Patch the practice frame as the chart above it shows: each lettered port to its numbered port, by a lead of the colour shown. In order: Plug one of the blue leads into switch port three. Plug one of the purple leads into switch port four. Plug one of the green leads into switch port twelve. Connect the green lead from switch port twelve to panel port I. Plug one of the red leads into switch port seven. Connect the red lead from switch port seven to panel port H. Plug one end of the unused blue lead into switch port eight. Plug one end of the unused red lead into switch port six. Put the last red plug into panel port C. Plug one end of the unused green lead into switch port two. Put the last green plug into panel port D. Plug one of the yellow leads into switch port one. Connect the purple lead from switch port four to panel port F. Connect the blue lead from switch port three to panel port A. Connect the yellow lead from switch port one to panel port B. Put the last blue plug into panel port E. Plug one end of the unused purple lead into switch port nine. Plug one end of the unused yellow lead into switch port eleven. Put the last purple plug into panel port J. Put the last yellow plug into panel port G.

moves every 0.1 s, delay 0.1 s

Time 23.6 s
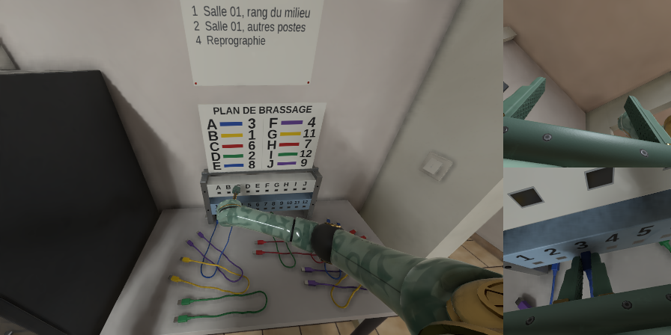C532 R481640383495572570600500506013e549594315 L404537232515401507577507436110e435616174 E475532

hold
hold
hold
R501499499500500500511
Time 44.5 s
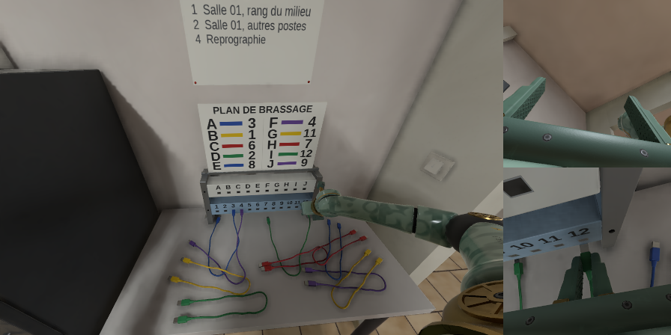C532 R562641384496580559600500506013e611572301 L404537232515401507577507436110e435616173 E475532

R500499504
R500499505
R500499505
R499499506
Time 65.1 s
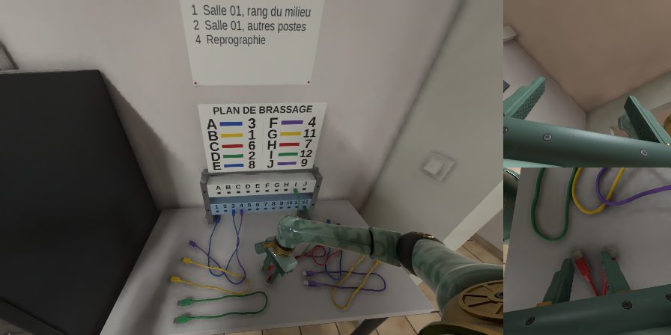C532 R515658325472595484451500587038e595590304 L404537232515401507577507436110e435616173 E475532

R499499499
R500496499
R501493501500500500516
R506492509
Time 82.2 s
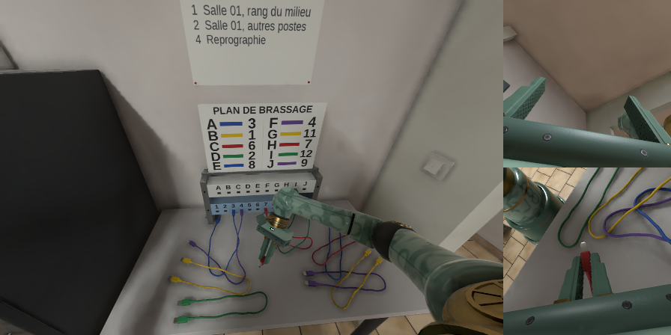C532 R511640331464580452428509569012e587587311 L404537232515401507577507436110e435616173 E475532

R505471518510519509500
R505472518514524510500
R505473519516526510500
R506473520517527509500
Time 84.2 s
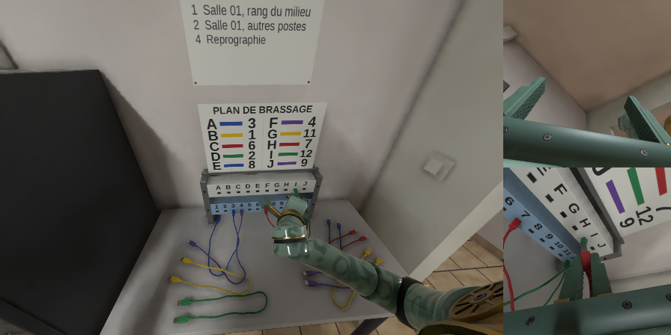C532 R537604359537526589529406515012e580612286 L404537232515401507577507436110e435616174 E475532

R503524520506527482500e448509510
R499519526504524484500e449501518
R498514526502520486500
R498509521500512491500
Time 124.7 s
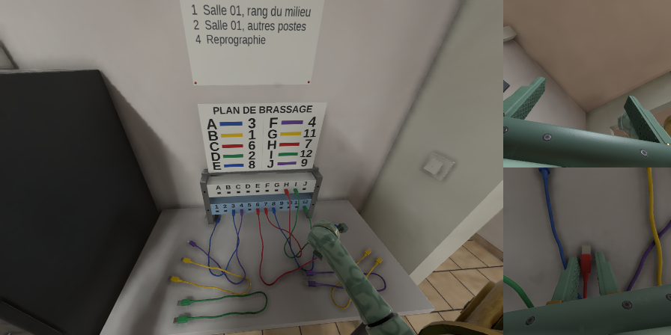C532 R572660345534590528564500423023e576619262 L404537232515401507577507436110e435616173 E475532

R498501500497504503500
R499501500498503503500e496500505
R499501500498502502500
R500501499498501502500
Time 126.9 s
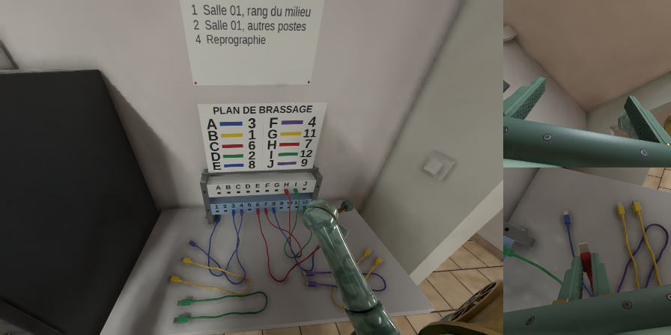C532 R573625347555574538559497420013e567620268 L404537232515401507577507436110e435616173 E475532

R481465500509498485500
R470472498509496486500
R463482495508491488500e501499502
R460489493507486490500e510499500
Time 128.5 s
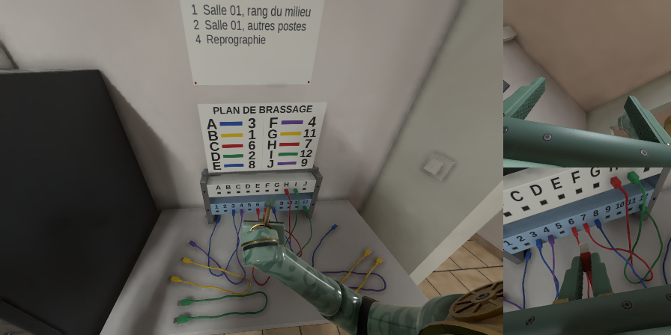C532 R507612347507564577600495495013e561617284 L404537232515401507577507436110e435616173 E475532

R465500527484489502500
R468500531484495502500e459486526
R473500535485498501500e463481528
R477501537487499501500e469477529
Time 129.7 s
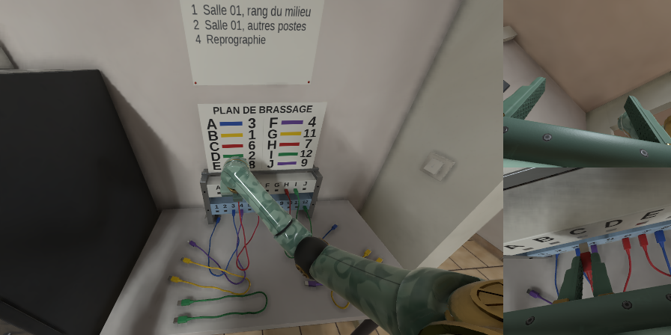C532 R487615377497588548600500506013e538599308 L404537232515401507577507436110e435616173 E475532

hold
hold
hold
R500499501499500500500
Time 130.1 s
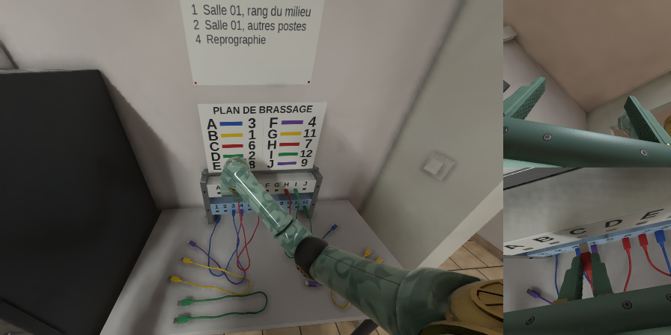C532 R487615377497588548600500506013e538599308 L404537232515401507577507436110e435616173 E475532

R500499502498500500500
R500499503498500500500
R500500503
R500499503
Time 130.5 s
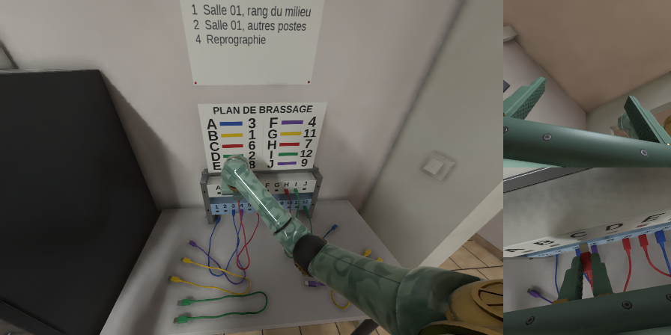C532 R487615378497589546600500506013e537598309 L404537232515401507577507436110e435616173 E475532

R500499504
R500499505
R500500506
R500500505
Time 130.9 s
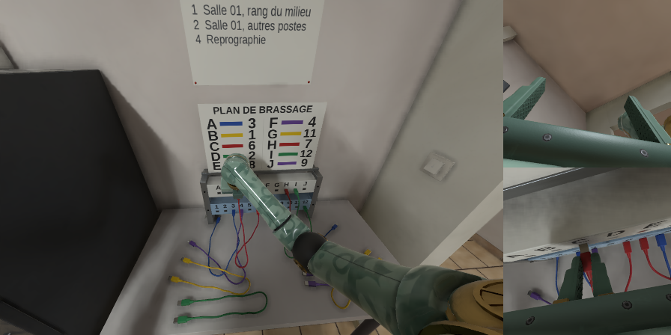C532 R487615380497589546600500506013e537597310 L404537232515401507577507436110e435616173 E475532

R500499505
R500500505
hold
hold
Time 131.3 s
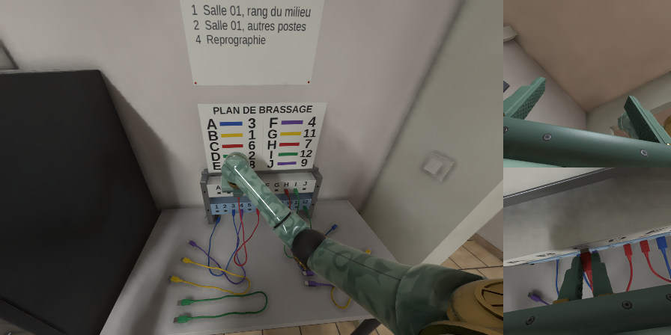C532 R487615382497589546600500506013e536596311 L404537232515401507577507436110e435616174 E475532

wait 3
R500500504
R499500505
R499500506
R499500507
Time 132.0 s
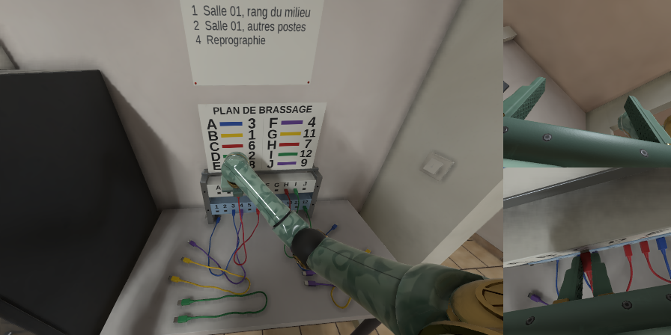C532 R487615382498589545600499506013e536595312 L404537232515401507577507436110e435616174 E475532

R500500507
R500500506
R500500507
hold
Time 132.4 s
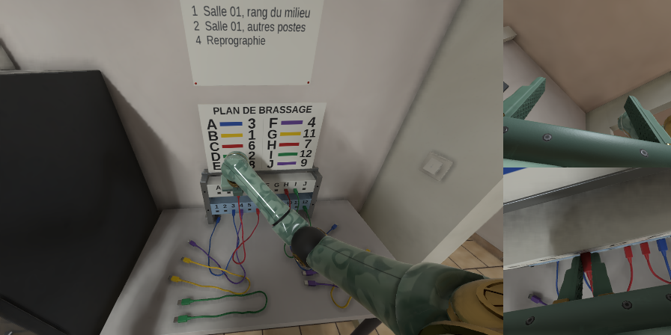C532 R487615384498589545600500506013e536595313 L404537232515401507577507436110e435616174 E475532

R499500508
R499500509
R499500510
R499500511
hold
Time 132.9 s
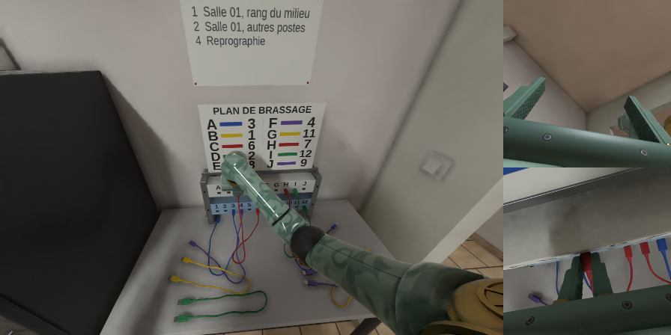C532 R487615384498590544600499506013e535594314 L404537232515401507577508436110e435616175 E475532

hold
R500500505
R501500499
R500500498
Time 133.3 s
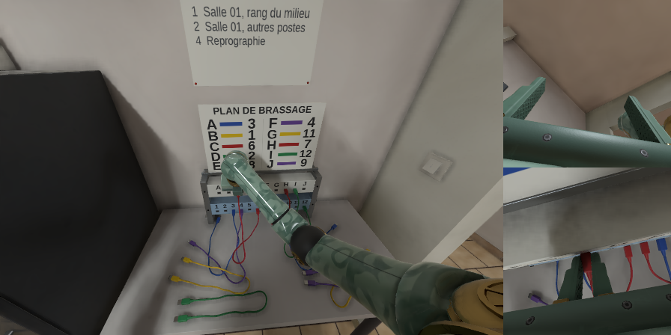C532 R487615384498590544600499506013e535594313 L404537232515401507577507436110e435616174 E475532

hold
R500499499
hold
R500499499500500500511
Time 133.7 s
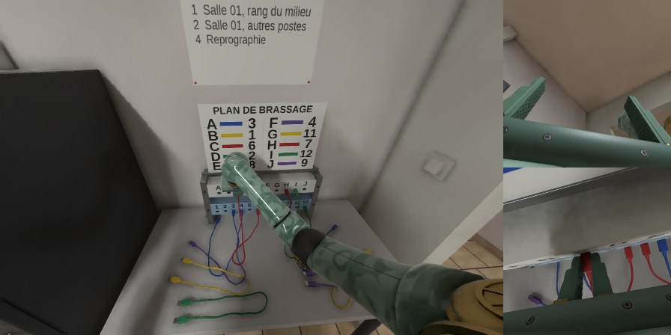C532 R487615383497589546600500506013e536595311 L404537232515401507577507436110e435616173 E475532

hold
R500500499
R500500500
R500499499
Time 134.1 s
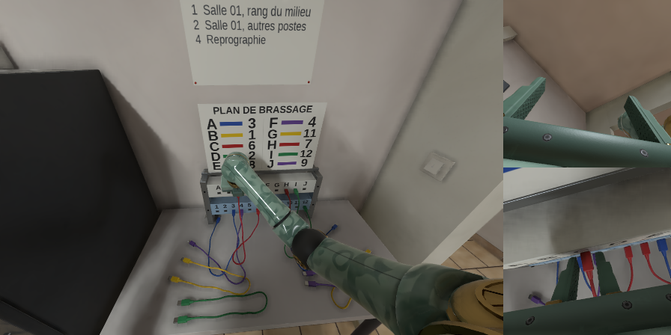C532 R487615382497589546600500506024e536595311 L404537232515401507577507436110e435616173 E475532

R500490493
R497483483
R488485471e486508487
R478494463501500500500e482511482
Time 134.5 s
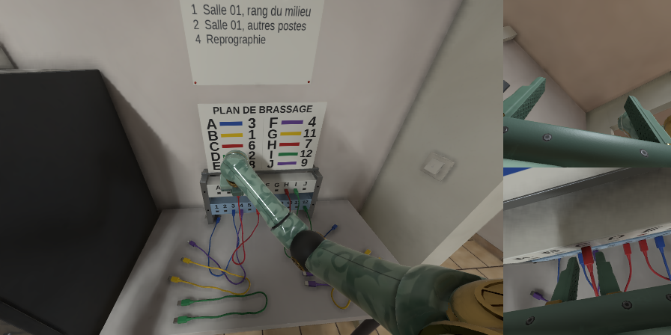C532 R486610378497589546600500506024e533597308 L404537232515401507577507436110e435616173 E475532

R469514467e486510483
R466531478e492506489
R468543493e497500498
R471548504501500500497e497495504
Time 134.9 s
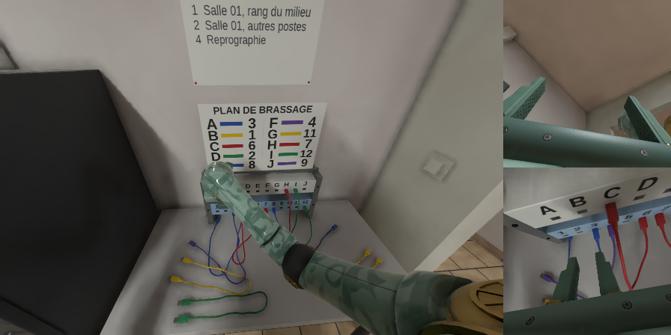C532 R473618366497588547600500506024e529600304 L404537232515401507577507436110e435616174 E475532

R474550512501500500497
R477551516501499501500
R480549517
R484546515501500501500
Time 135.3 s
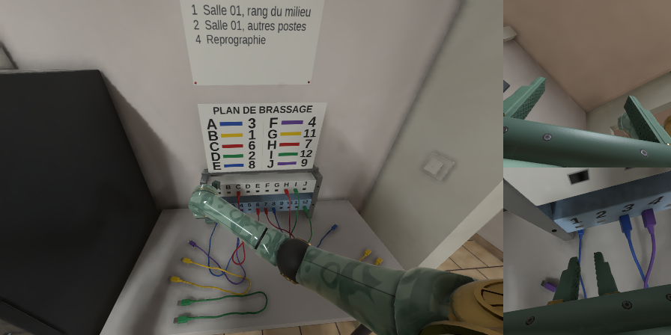C532 R462640371498588548600499506021e523595306 L404537232515401507577507436110e435616173 E475532

R490536511501500501500
R495524506
R498512503
R500504501
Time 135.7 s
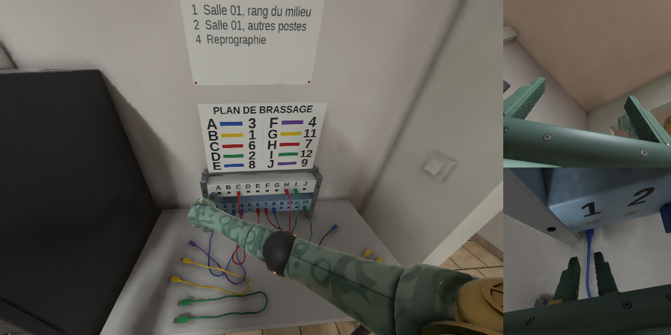C532 R459653375498587549600499506021e517590306 L404537232515401507577507436110e435616173 E475532

hold
hold
R500500500501500500503
R500501501502500500500
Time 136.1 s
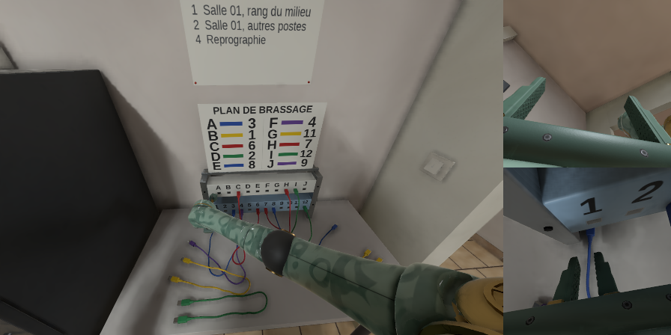C532 R458654375497587549600500506021e517590306 L404537232515401507577507436110e435616173 E475532

R500503502504500500500
R500504502505500500500
R500505502505500501500
R500504502505500501500
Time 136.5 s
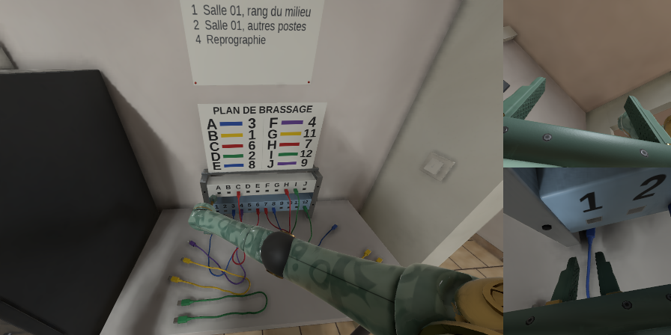C532 R458655376497585553600499506024e517591305 L404537232515401507577507436110e435616173 E475532

R500504503505500500500
R500504502505500500500
R500504502504500501500
R501504501
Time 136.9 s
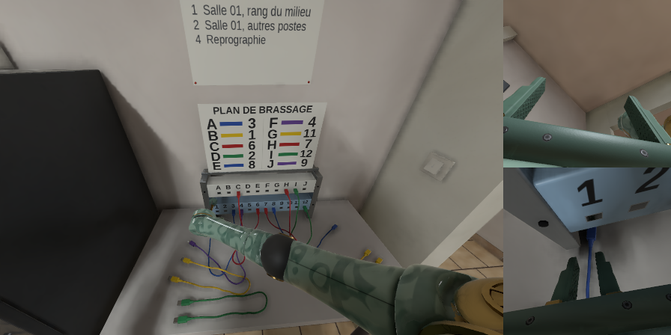C532 R458657377497580559600499506024e517592304 L404537232515401507577507436110e435616173 E475532

R501504501501500500500
R500504500
R500504500
R500504500
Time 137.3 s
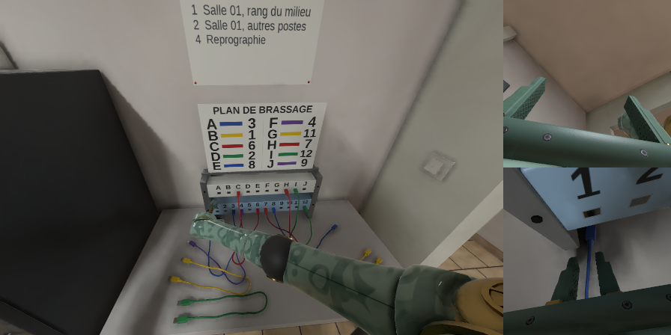C532 R459659377496579561600500506024e516591304 L404537232515401507577507436110e435616173 E475532

R501504500
hold
hold
R500500500500500500476
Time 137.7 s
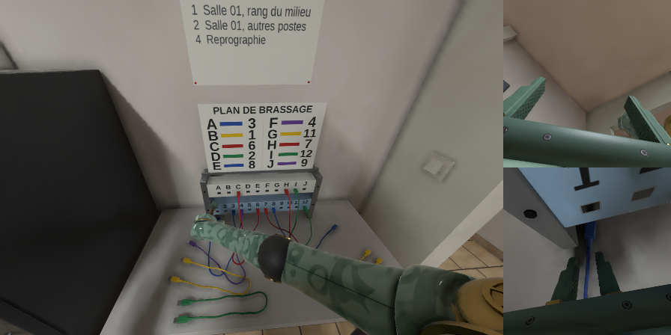C532 R459661378496579561600500506024e515591304 L404537232515401507577507436110e435616173 E475532

hold
hold
hold
hold
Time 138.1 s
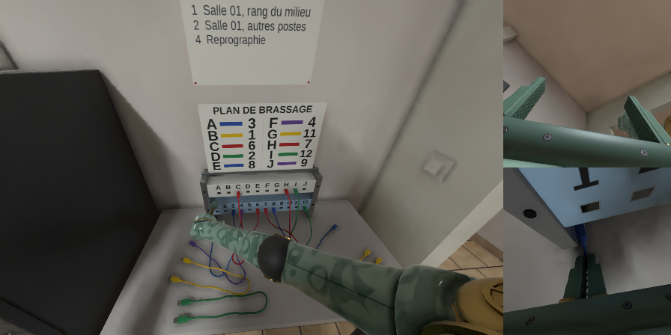C532 R459661378497579561600500506004e515591304 L404537232515401507577507436110e435616173 E475532

hold
hold
R500500497500500500507
R501500495
R502500492500500500507
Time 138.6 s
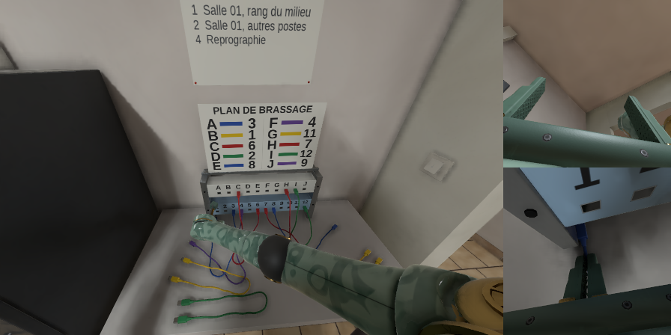C532 R458661377496579561600500506005e515591303 L404537232515401507577507436110e435616173 E475532

R502499489
R502499488
R502499487
R502499488e511509498
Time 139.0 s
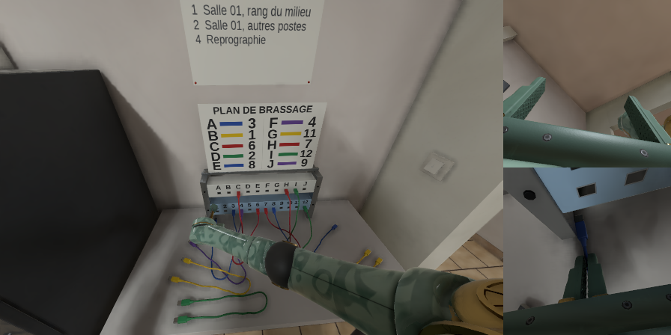C532 R459660372496579561600500506004e521597301 L404537232515401507577507436110e435616173 E475532

R502499488
R501499488500498500500
R500499488500496500500
R498499488499489500500
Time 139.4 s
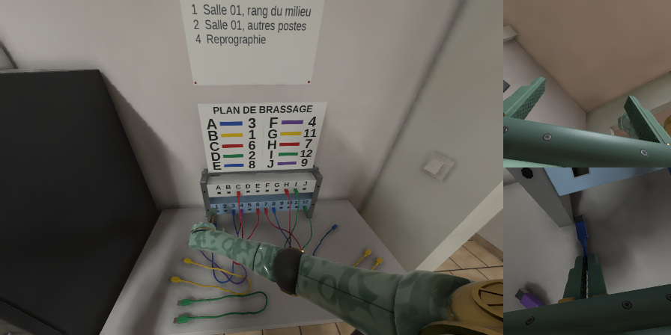C532 R460660367495579561600500508004e525601300 L404537232515401507577507436110e435616173 E475532

R497499489499482499500
R494500492499477500500
R491500495498474500500
R488500499498473499500
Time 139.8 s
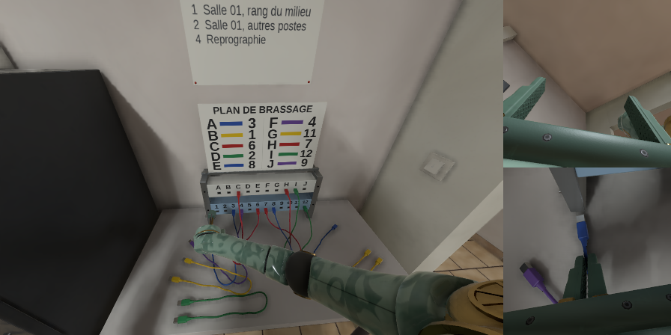C532 R458660364482580558595499530004e532603301 L404537232515401507577507436110e435616173 E475532

R488500501499473499500
R489502502498473499500
R491501504498474499500e503484517
R493500504499479500500e500486514
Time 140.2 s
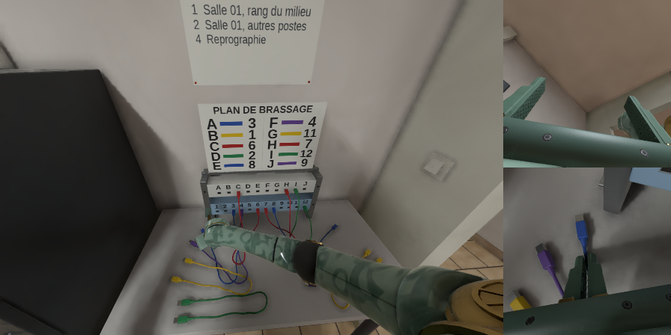C532 R453660364461582542573499568004e537598309 L404537232515401507577507436110e435616173 E475532

R495500503500485500520
hold
R499500501500498500500
hold
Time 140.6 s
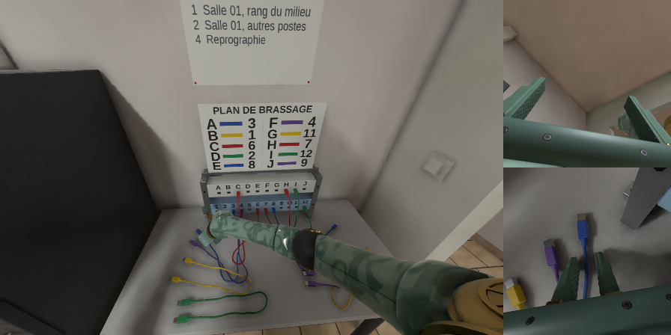C532 R451661365454582535560500580024e536595311 L404537232515401507577507436110e435616173 E475532

R501499500
R501493498
R501487497
R500482496
